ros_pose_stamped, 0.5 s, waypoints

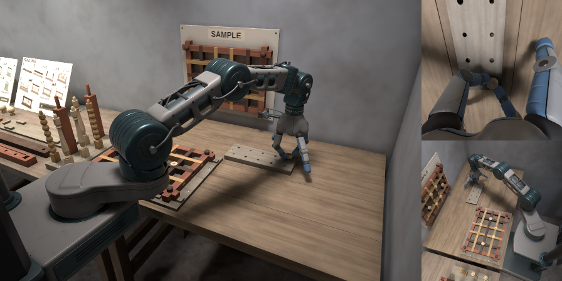R 663 -309 840, 0 0 -100, 78 -62 0, 19, tips 0 -18 156, 113 0 147, 0 20 157, -114 0 146. Base. Camera -240 -611 1410, 71 51 -48, 56 -82 -3
pose: {position: {x: 0.6627, y: -0.3086, z: 0.8403}, orientation: {x: -0.900, y: -0.435, z: -0.001, w: 0.001}}
gripper: {position: 0.0191}
thumb: {thumb_x: 0.0000, thumb_y: -0.0183, thumb_z: 0.1564}
index: {index_x: 0.1131, index_y: 0.0000, index_z: 0.1467}
middle: {middle_x: 0.0000, middle_y: 0.0197, middle_z: 0.1565}
ring: {ring_x: -0.1138, ring_y: 0.0000, ring_z: 0.1465}
base: {forward: 0.0000, left: 0.0000, turn_left: 0.000}

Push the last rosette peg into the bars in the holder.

pose: {position: {x: 0.6551, y: -0.2922, z: 0.8745}, orientation: {x: -0.900, y: -0.435, z: -0.001, w: 0.001}}
gripper: {position: 0.0040}
thumb: {thumb_x: 0.0000, thumb_y: -0.0032, thumb_z: 0.1483}
index: {index_x: 0.1001, index_y: 0.0000, index_z: 0.1549}
middle: {middle_x: 0.0000, middle_y: -0.0042, middle_z: 0.1426}
ring: {ring_x: -0.1032, ring_y: 0.0000, ring_z: 0.1531}
